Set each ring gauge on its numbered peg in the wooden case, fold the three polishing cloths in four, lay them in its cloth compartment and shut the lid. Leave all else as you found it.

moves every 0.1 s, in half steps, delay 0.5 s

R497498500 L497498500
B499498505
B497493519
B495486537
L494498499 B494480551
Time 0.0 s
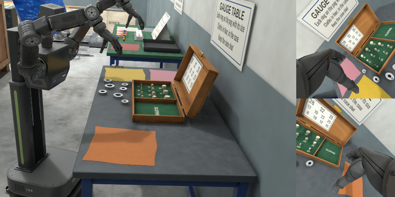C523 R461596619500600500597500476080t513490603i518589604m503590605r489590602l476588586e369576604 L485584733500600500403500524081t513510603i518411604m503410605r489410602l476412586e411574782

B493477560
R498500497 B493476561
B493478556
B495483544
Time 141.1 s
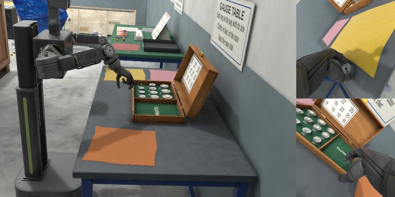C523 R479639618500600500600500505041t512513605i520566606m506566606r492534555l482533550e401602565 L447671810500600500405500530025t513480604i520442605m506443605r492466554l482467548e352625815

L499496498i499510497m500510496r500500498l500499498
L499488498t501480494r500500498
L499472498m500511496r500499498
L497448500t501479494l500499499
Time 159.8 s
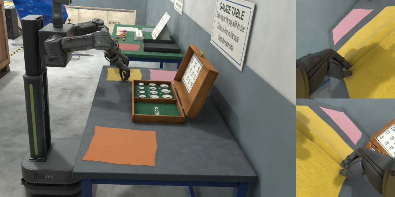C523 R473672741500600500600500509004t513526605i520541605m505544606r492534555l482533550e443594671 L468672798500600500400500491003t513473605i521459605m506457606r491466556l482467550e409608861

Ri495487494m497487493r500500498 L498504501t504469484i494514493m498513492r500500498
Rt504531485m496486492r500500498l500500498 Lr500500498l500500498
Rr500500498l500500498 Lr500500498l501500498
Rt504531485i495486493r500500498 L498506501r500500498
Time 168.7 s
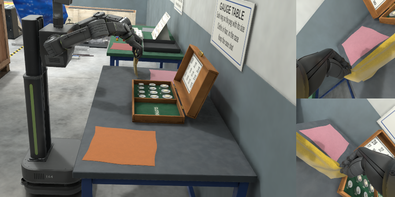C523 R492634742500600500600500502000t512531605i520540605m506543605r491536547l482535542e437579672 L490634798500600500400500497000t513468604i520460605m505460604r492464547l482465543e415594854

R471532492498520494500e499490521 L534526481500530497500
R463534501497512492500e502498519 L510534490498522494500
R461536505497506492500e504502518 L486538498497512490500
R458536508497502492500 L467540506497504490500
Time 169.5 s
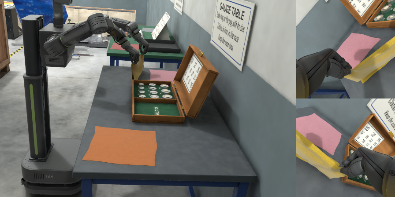C523 R487643739504600500597496475000t512531604i520540605m506543605r491536547l482535542e435573678 L501641793501600500403501524000t513468604i520460605m505460604r492464547l482465543e422597849

R458536508497500492500 L455538508498500491500
R456536509497500492500 L453536509498500491500
R456534509498500494500e501498543 L453536509498500491500
R455532510499498493500e495490552 L452536510497500492500
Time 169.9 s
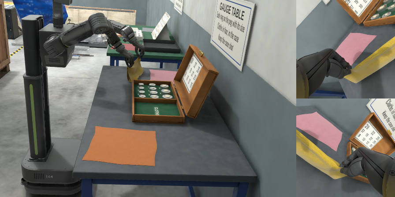C523 R479651741509600498596490475000t512531604i520540605m506543605r491536547l482535542e436573682 L494649795508600498404508525000t513468604i520460605m505460604r492464547l482465543e415602856

R453530509498500491500e494490553 L452534510497500492500
R452528510498500491500e493494556 L450532511497502492500
R453530509497500492500e498502555 L450532511499502493500
R453528509498500494500 L450530511499500493500
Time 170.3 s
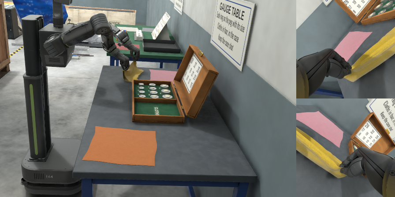C523 R471657743514599496596485475000t512531604i520540605m506543605r491536547l482535542e438574688 L486656797514599497404514525000t513468604i520460605m505460604r492464547l482465543e409606861

R453530509498500494500 L449530510498500491500
R453528509497500492500 L452528510498500491500
R456526509497500492500e495512558 L455528510497500492500
R465520507498500494500e488504553 L463522509499500496500
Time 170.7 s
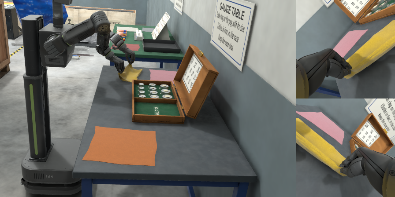C523 R464663745519598495595480475000t512531604i520540605m506543605r491536547l482535542e436573697 L478662799519598495405519525000t513468604i520460605m505460604r492464547l482465543e402610865

R474514503e488500540 L472516504499500496500
R486508501e492500522
hold
hold
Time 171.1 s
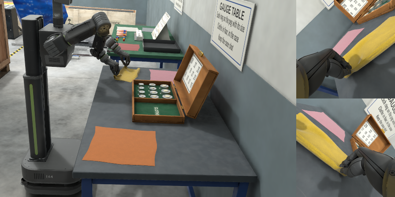C523 R457667746523597494594476476000t512531604i520540605m506543605r491536547l482535542e437575704 L471667801523597494406524524000t513468604i520460605m505460604r492464547l482465543e396613868

hold
R498500497
hold
hold
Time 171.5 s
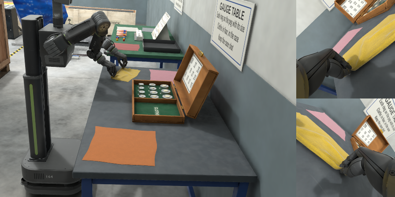C523 R453670747525597493594474476000t512531604i520540605m506543605r491536547l482535542e435575711 L467669802526596494407526524000t513468604i520460605m505460604r492464547l482465543e391615870

hold
Rt504528486i495488494m498487492r500500501l500500501 Lt504473487i495512494m499510493
Rt502514494i499501500m499498497r500500503l500500502 Lt502486494i499501499m500500498r500501501l500500501
Rt501496499i500512501m500511500r501498507l501498506 Lt500505499i500487501m501486500r500502506l501502505
Rt501488500i500518501m500516500r500499505l501499504 Lt500513500i499481500m500482501r500501505l501502506
Rt500484501i500517500m500516500l500499502 Lt499516501i499482500m500482501r500501503
Rt500489501i499516498m500509500r500500502l500500501 Lt500511501i499489500m500491501r500500502l500500503
R499498498t500496500i499507499m500502500l500500501 Lt500504500i500497500
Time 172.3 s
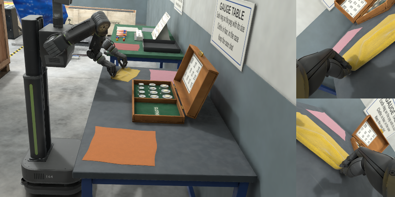C523 R453670747525597493594474476000t512531604i521539605m506543605r491536547l482535543e435575712 L467669802526596494407526524000t513468604i521460605m505460604r492464547l482465543e391615870

Ri500501500 Lr500500502l500500501
Ri500497501r500500502l500500501 Lt500499500m500501500r500500502
Rl500500501
hold
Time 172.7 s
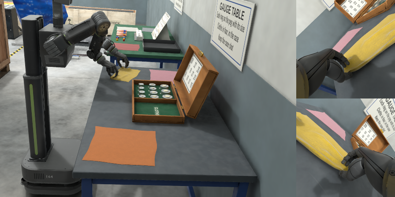C523 R453670747525597493594474476025t513520604i520558606m506559605r491534553l482534547e435575712 L467670802526596494407526524026t513480604i520441605m505441605r492466552l482467549e391615870

Rl500500501 Lr500500501
hold
hold
R499490498 L497492500
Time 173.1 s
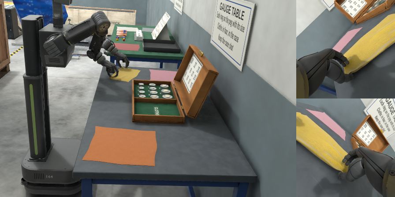C523 R453670747525597493594474476029t513519604i520561605m506560605r492534555l482533549e435575712 L467669802526596494407526524029t513481604i520440605m505440605r492466554l482467550e391615870

R499480498l501499500 L497484500
R499460498 L499468498
R498444497 L499456498
R501440494501494502500 L502446503
R503446495501486504500 L507446509501500502500
R506458495499476508500 L516450518502498509500
R506466495499468511500e486468440 L523454523503494513500
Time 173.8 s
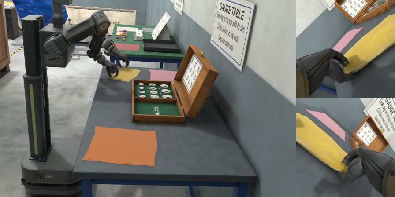C523 R453668747525597493594474476028t513519604i520560605m506560605r492534556l482533550e435574711 L467669802525596494407526524028t513481604i520440605m505440605r492466556l482467550e390615870

R507468492498464514500e485470433 L525456526502492516500
R507466492500464516500e484476426 L525456529502492516500
R507464492500464516500e493492414 L526456530504492515500
R508464494501464514500e498508407 L526456530504494515500
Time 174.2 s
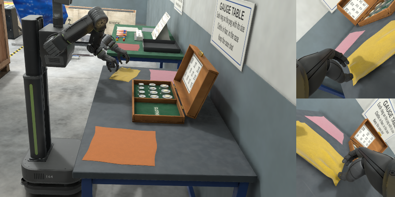C523 R453659747524597494595475479028t513519604i520560605m506560605r492534556l482533550e432567704 L468660803525597494406526524028t513481604i520440605m505440605r492466556l482467550e389613870

R509464493500464516500e496510411 L529456530504494515500
R509466493498466514500 L528458529504494515500
R509464493498466514500 L526458530504492515500
R508466494500468513500 L522460528503494513500e521474488
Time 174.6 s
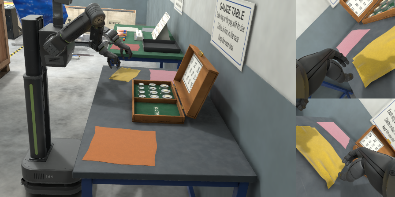C523 R455653746517599497599483499028t513519604i520560605m506560605r492534556l482533550e429562693 L472653808517598496404517521028t513481604i520440605m505440605r492466556l482467550e391609870

R506472495500474510500 L517468522503494510500
R503480495502482506500 L514478514503496508500
R500490497501490504500 L506488508
hold
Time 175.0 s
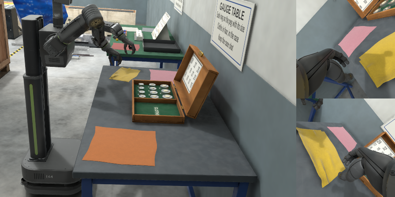C523 R456647746508600500598492520028t513519604i520560605m506560605r492534556l482533550e428563678 L477646813508600498402508517028t513481604i520440605m505440605r492466556l482467550e394606868

R499498498 L499496498500500500500
hold
hold
B501499500
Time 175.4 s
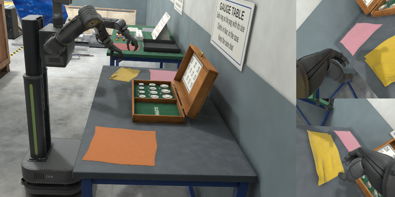C523 R457642745502600500593499536028t513519604i520560605m506560605r492534556l482533550e425563670 L480640818500600500401500514028t513481604i520440605m505440605r492466556l482467550e397602867

B504493500
B511482501
B519469502
B526459503
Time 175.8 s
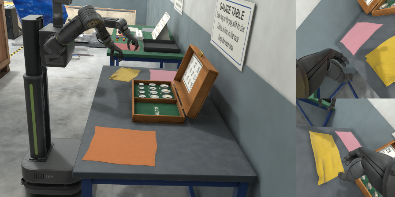C523 R458642745500600500593500538028t513519604i520560605m506560605r492534556l482533550e425563669 L481639818500600500401500513028t513481604i520440605m505440605r492466556l482467550e397602867

B529453503
B530451503
L494498505 B528454503
B524462503
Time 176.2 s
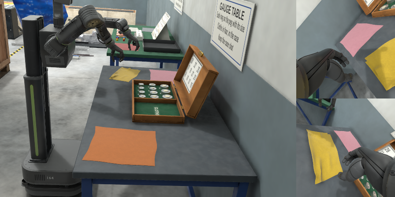C523 R460641741501600500592500538028t513519604i520560605m506560605r492534556l482533550e427563665 L483639815500600500401500513028t513481604i520440605m505440605r492466556l482467550e400602863

B517472502
B509485501
hold
hold
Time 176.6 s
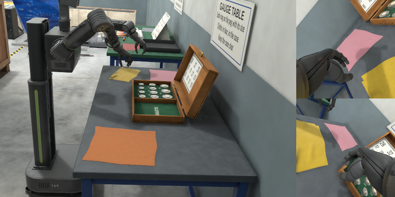C523 R475642720500600500592500539028t513519604i520560605m506560605r492534556l482533550e441563647 L497640794499600500401499512028t513481604i520440605m505440605r492466556l482467550e412602844

hold
hold
hold
hold
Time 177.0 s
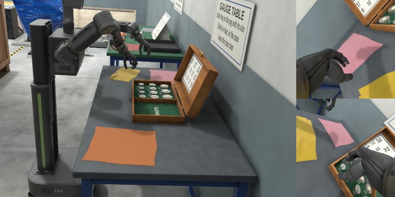C523 R482642711500600501592500539028t513519604i520560605m506560605r492534556l482533550e450563635 L504639785499600501401499512028t513481604i520440605m505440605r492466556l482467550e418602833

hold
hold
hold
hold
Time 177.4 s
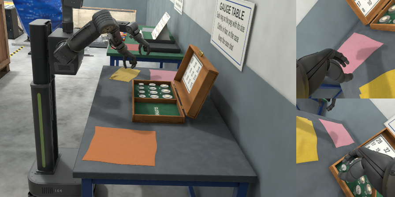C523 R481642712500600500592500539028t513519604i520560605m506560605r492534556l482533550e450563636 L503639786500600500401500512028t513481604i520440605m505440605r492466556l482467550e419602833

hold
R496500508500496500500t500496500i500504500m500504500 L501498502
R493502521500490500500 L506498508
R489506541500478500500t500497500 L514498517500498500500
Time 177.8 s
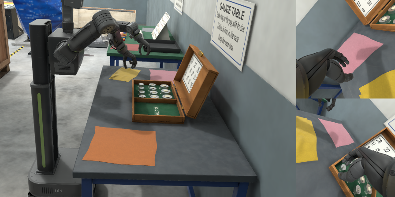C523 R481642712500600500592500539028t513519604i520560605m506560605r492534556l482533550e450563636 L503639786500600500401500512028t513481604i520440605m505440605r492466556l482467550e419602833

R487508561500470500500 L520498525500496500500
R484512576500462500500 L525498529500494500500
R482512580502460499500e525514554 L528498532
R482512583502458499500e523516555 L529498533502496499500
R482512583503458500500e522518557 L529498533502494499500
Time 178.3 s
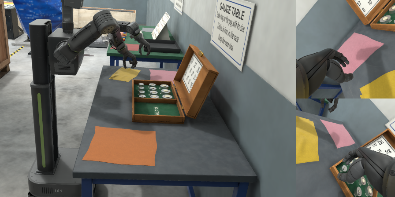C523 R481642714500600500590500543035t513516604i520563605m506563605r492534556l482533550e450563637 L504639787500600500401499512028t513481604i520440605m505440605r492466556l482467550e419602833

R482512583503458500500 L529498533
R482512583503458500500 L529498533502494499500
R483512585502458499500 L529498533
R482512583502458499500 L527496535500494497500
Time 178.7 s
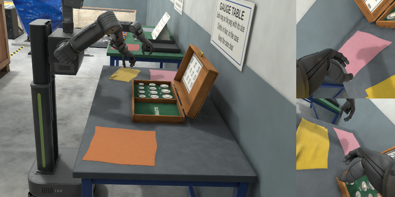C523 R478644728500600499579500562036t513515604i520563605m506563605r492534556l482533550e454565645 L509639792499600500400499509028t513481604i520440605m505440605r492466556l482467550e420602832

R485510571502458499500 L527496535
R488512558503460500500 L528498532500494500500
R489524560503466500500 L528498532
R488542568503474500500e523562558 L528498532500494500500
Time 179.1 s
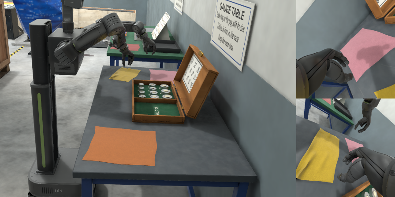C523 R475647743500600500561501579036t513515604i520563605m506563605r492534556l482533550e458568655 L514639799499600500400499506028t513481604i520440605m505440605r492466556l482467550e422602831

R489560573500480500500e530592560 L529498533
R489572567502486499500e533614551 L526498530502496499500
R493564549502490499500e527610535 L520498522502496499500
R496548531502494499500e518586519 L514496514
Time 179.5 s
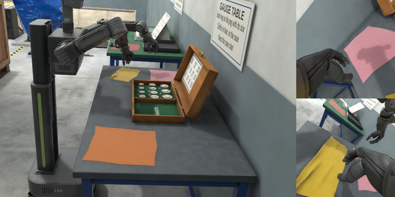C523 R473650757500600500537500593036t513515604i520563605m506563605r492534556l482533550e463577665 L520639806499600500400499503028t513481604i520440605m505440605r492466556l482467550e426602829

R498526514502496499500e510556510
R497510505e505530506
Re501510502 L497498500
hold
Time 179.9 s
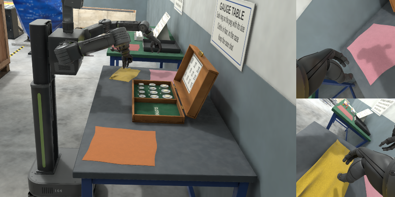C523 R472661769500600499527501596036t513515604i520563605m506563605r492534556l482533550e468593675 L525639812499600500400499500028t513481604i520440605m505440605r492466556l482467550e429602828

hold
R499502498
R499506498e503518498
R498512497e506532498
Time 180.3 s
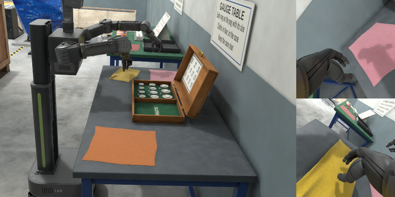C523 R471664771500600500525500597036t513515604i520563605m506563605r492534556l482533550e469600676 L526639813500600500400500500028t513481604i520440605m505440605r492466556l482467550e429602827

R498518497e506536498
R498522497e504534499
R499524498e503532500
R499518498e503536498
R499512498e502530499
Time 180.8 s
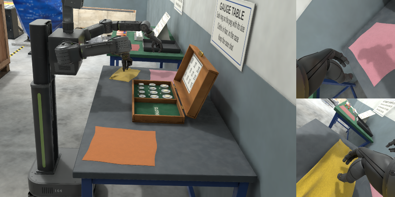C523 R471665771500600500525500597036t513515604i520563605m506563605r492534556l482533550e469601676 L526639813500600500400500500028t513481604i520440605m505440605r492466556l482467550e429602827

Re502520499 Le503496498
hold
hold
hold
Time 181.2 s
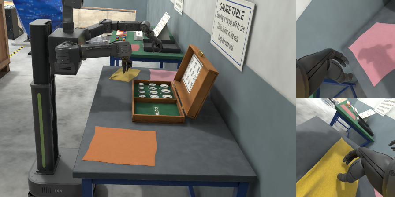C523 R471669771500600500525500597036t513515604i520563605m506563605r492534556l482533550e470606675 L526639813500600500400500500028t513481604i520440605m505440605r492466556l482467550e429602827

hold
hold
R498502497
R498504497
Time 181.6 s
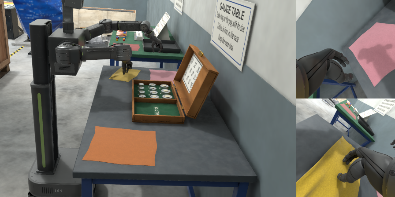C523 R472670771500600500525500597036t513515604i520563605m506563605r492534556l482533550e470610675 L526639813500600500400500500028t513481604i520440605m505440605r492466556l482467550e429602827

R498506497
R499506498
R499506498
R499506498
R498506497
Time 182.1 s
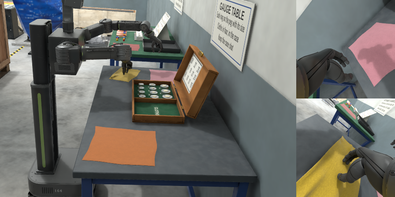C523 R472671771500600500525500597036t513515604i520563605m506563605r492534556l482533550e470610675 L526639813500600500400500500028t513481604i520440605m505440605r492466556l482467550e429601827

hold
hold
Rt500503500i500498500m500498500
Rt500505500i500495500m500496500
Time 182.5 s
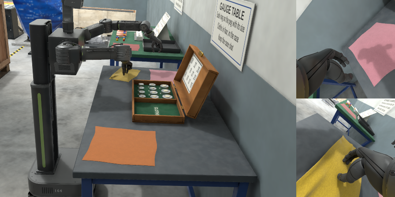C523 R472672771500600500525500597036t513515604i520563605m506563605r492534556l482533550e470611675 L526639813500600500400500500028t513481604i520440605m505440605r492466556l482467550e429601827

hold
Ri500495500m500496500
R499504498t500504500i500495500m500496500
Rt500504500i500495500m500496500
Rt500504500i500495500m500496500
Rt500505500i500495500m500495500
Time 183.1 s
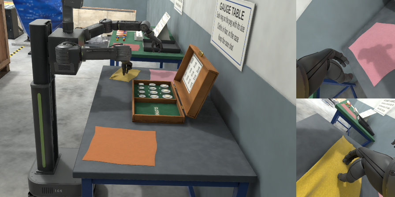C523 R472672771500600500525500597032t512516604i520561605m506561605r492534556l482533550e470611675 L526639813500600500400500500028t513481604i520440605m505440605r492466556l482467550e429601827

Ri500495500
Rt500505500i500495500m500495500
Rt500505500i500495500m500495500
Rt500506500i500494500m500495500
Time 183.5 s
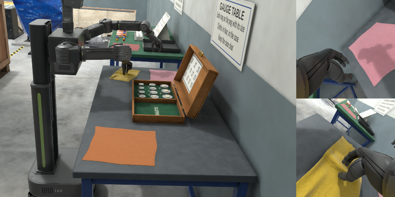C523 R472672771500600500525500597025t512519604i520557605m506557605r492534556l482533550e470611675 L526639813500600500400500500028t513481604i520440605m505440605r492466556l482467550e429601827

Rt500506500i500495500m500495500
Rt501507500i500494500m500495500
Rt501507500i500494500m500495500
R498504497t501503499i500493499m500494500
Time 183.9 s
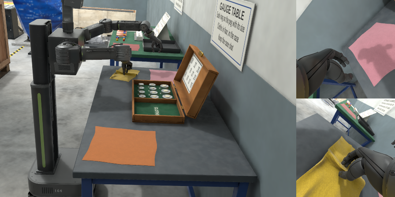C523 R472671771500600500525500597017t512522605i520551605m506552605r492534556l482533550e470611675 L526639813500600500400500500028t513481604i520440605m505440605r492466556l482467550e429601827

Ri500493498m499494500
Rt501507499i499495499m499498499
Rt502519495i497493497m499495496r500500499
Rt503529489i495489495m499490493r500500497l500500498
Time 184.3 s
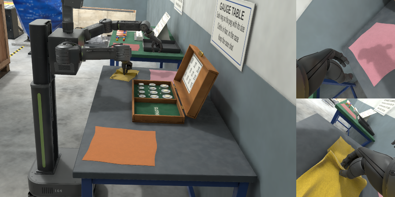C523 R472671771500600500525500597008t512525605i520546606m506547606r492534556l482533550e470611675 L526639813500600500400500500028t513481604i520440605m505440605r492466556l482467550e429601827

Rt505535484i495485493m499486492
Ri497485493l501500498
Rr500500498l501501498
Rm499486492r500500498
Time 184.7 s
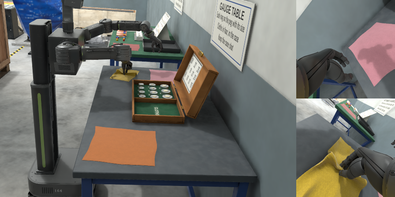C523 R471671771500600500525500597005t512525606i521541605m505544606r492534556l482533550e470611675 L526639813500600500400500500028t513481604i520440605m505440605r492466556l482467550e429601827

Rr500500498l500500498
Rr500500498l500500498
R499504498r500500498
Rr500500498l500500498
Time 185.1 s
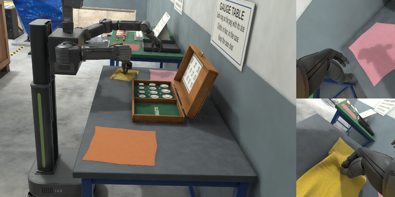C523 R471671771500600500525500597000t511529605i519540605m505543605r492534553l483533548e470611675 L526639813500600500400500500028t513481604i520440605m505440605r492466556l482467550e429601827

Rr500500498l500501499
R498506497r500501498l500501499
hold
Rl500501499
R498504497r499501499
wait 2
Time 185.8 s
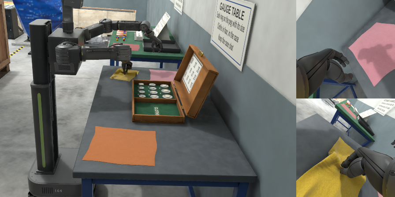C523 R472671771500600500525500597000t511530605i519540605m505543605r492534549l482534544e470611675 L526639813500600500400500500028t513481604i520440605m505440605r492466556l482467550e429601827

Rr500501499
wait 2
R499494498
R498488497e502512499
R498474497t505531485e501518494
R498458497e503516490
R498446497e502510493
R499440498e500496497
R499440498
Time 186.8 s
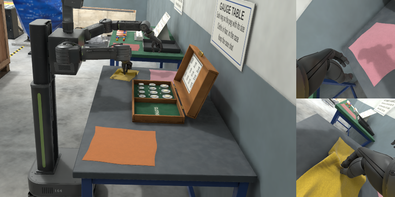C523 R472671771500600500525500597000t511530605i519541605m506543605r491536547l482535543e470610675 L526639813500600500400500500028t513481604i520440605m505440605r492466556l482467550e429601827

R499444498
R498456497
R498468497
hold
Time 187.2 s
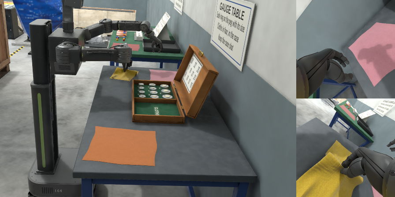C523 R472665771500600500525500597000t511530605i519541605m506544605r491536547l482535543e471613673 L526639813500600500400500500028t513481604i520440605m505440605r492466556l482467550e429601827

hold
hold
hold
hold
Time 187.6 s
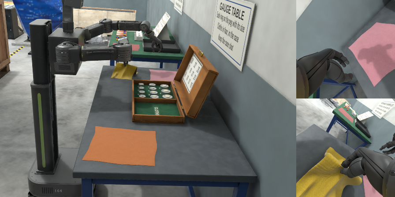C523 R472655771500600500525500597000t511530605i519541605m506544605r491536547l482535543e471608673 L526639813500600500400500500028t513481604i520440605m505440605r492466556l482467550e429601827

hold
hold
hold
hold
Rt505531485
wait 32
R497486500
R496472498
R498450497
R498430497
R500412497e491442502
R499406496e487430500
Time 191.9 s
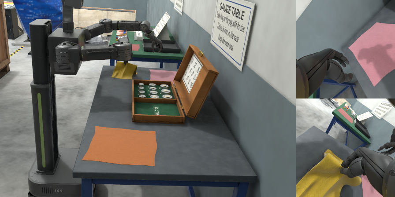C523 R472653771500600500525500597000t511530605i519541605m506544605r491536547l482535543e471608673 L526639813500600500400500500028t513481604i520440605m505440605r492466556l482467550e429601827

R502406486e487430490
R506412472e487432477
R516430452500506500500e491446459
R522450437500514500500e495462445
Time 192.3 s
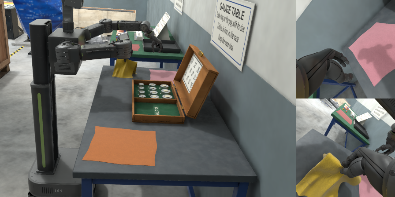C523 R472646771500600500526500597000t511530605i519541605m506544605r491536547l482535543e470604673 L526639813500600500400500500028t513481604i520440605m505440605r492466556l482467550e429601827

R526472423500522500500e499478434
R528486416500526500500e500484429
R530496412498526501500
R530498410498524501500
